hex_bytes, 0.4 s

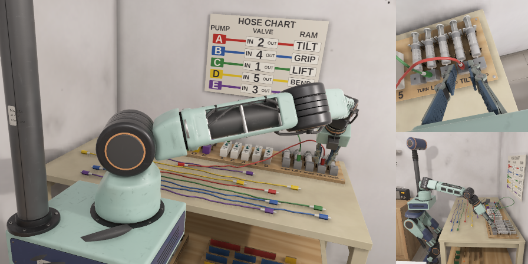R 480 424 1104, 16 81 56, 96 0 -27, 28. Camera 1295, 2 31 95, 100 -7 0

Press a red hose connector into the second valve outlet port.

81B7BA61982573E8E9CC7
